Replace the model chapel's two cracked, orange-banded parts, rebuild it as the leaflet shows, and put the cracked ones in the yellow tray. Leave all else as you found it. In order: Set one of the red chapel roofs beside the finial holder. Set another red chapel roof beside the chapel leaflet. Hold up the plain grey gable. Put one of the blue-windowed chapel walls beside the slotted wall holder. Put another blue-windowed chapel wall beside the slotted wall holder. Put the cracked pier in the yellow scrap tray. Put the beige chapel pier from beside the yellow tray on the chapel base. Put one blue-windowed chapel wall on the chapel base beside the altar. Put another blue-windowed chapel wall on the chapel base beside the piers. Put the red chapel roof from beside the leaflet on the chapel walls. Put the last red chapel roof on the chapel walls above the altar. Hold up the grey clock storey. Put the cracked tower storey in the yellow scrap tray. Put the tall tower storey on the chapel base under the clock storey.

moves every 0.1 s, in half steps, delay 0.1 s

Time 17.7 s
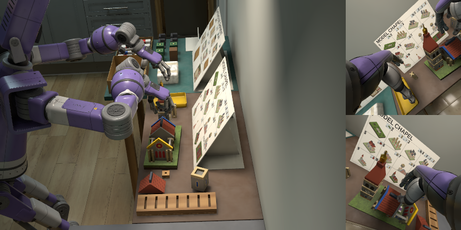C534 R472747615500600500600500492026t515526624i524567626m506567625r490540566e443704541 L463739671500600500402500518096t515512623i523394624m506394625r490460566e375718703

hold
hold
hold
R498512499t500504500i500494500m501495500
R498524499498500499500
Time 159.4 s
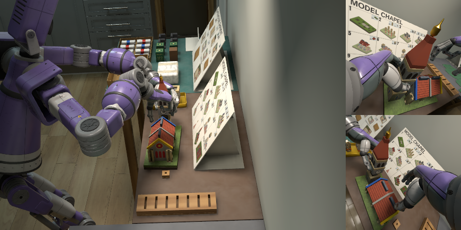C534 R473741601500600500587500549068t515505624i523588625m506588626r491540566e428699517 L474756637493558419400497507038t513482624i524429625m506428625r491466567e381724699

hold
L499506502
L499512502499498502500
L497516501
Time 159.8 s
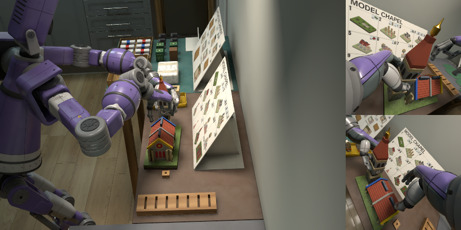C534 R473741601500600500587500549068t515505624i523588625m506588626r491540566e428699517 L474756638493558419400498507038t514482624i524429625m506428625r491466567e381724699

L497514501
L499510502
L500506500
L500506500e503498499
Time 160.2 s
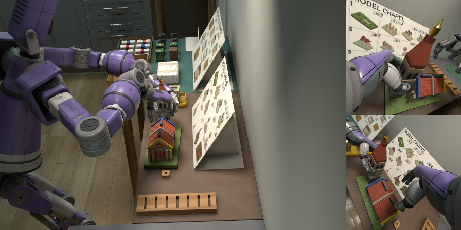C534 R473741601500600500587500549068t515505624i523588625m506588626r491540566e428699517 L473760638493558419400497506038t514482624i524429625m506428625r491466567e381726698

L500508500e503498499
L500508500
L500512500
L499510502
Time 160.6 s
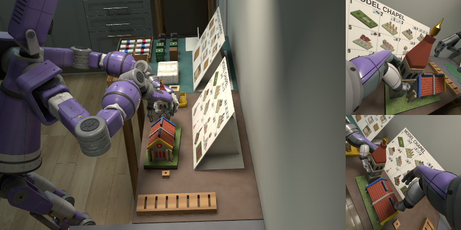C534 R473741601500600500587500549068t515505624i523588625m506588626r491540566e428699517 L473761638493558419400497506038t514482624i524429625m506428625r491466567e381726698

L500506500
L500502500
hold
hold
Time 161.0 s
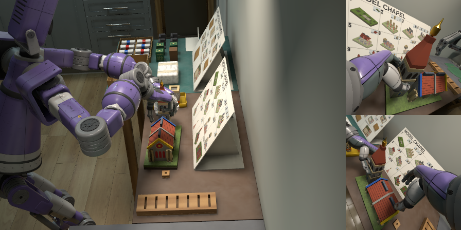C534 R473741601500600500587500549068t515505624i523588625m506588626r491540566e428699517 L473763638493558419400497506038t514482624i524429625m506428625r491466567e381727698

L500502500t502485497i499507498m500506498
Lt501500500i500501500m500501500
Lt500501500i500499500m500499500
L499498502t500501500i500498500m500498500
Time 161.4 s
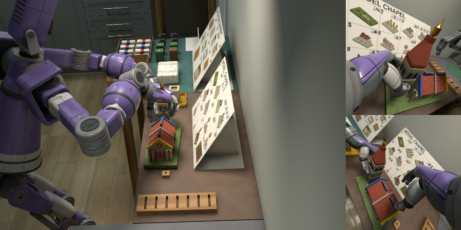C534 R473741601500600500587500549068t515505624i523588625m506588626r491540566e428699517 L474763638493558419400497506041t514484624i524428626m506428625r491466567e381727697

L499496504t500501500i500498500m500498500
L500494508t500502500i500497500m500497500
L502488520t501507500i500491500m500492500r500497500
L502478532t501511500i500486500m500487500r500496500
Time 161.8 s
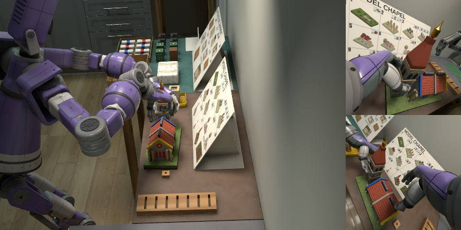C534 R473741601500600500587500549068t515505624i523588625m506588626r491540566e428699517 L473762638493558419400497506045t514485625i524426626m506425625r491466567e381727698

L504466547i500487500m500488501r500496500
L505456558r500497500
L502448568m500497500r499497500
L497446568
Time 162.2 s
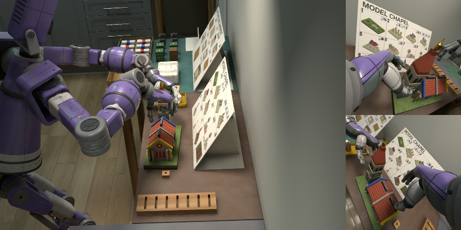C534 R473741601500600500587500549068t515505624i523588625m506588626r491540566e428699517 L474755649493558419400497506070t514496625i524411626m506411626r491461566e380722702

L489442562r500499500
L482442551e482466536
L478448537e480468536
L478456529
